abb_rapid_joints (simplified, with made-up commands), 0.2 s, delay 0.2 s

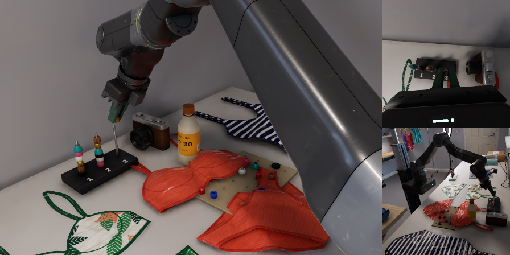R joints 5 63 44 16 47 147, 845 -89 151, 47 16 -87, 33 -95 0, 13. Torso joints 457. Base. Camera 77 274 526, 70 -55 -45, -62 -78 -1
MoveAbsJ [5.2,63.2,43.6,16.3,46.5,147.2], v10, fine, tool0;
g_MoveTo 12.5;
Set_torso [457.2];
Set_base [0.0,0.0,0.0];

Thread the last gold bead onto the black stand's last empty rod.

MoveAbsJ [5.2,63.3,43.8,16.4,46.3,147.2], v10, fine, tool0;
g_MoveTo 0.5;
Set_base [0.2,0.1,0.0];
